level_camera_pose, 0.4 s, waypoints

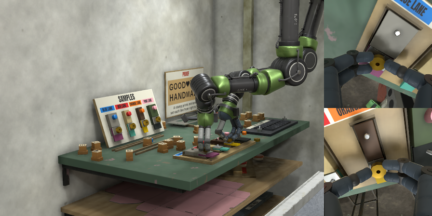R 249 401 1720, 3 100 4, 73 -5 69, 16, tips 0 -18 128, 12 15 130, -12 16 129. L 146 401 1573, -1 100 -6, 19 6 98, 17, tips 0 18 128, 12 -15 129, -12 -16 130. Base. Camera 435, 0 16 99, 100 1 0
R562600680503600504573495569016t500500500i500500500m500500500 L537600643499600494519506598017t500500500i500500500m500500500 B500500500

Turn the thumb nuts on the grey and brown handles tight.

R562600680502600505536495593023t500497500i500503500m500503500 L536600643502600495473506596022t500502500i500497500m500497500
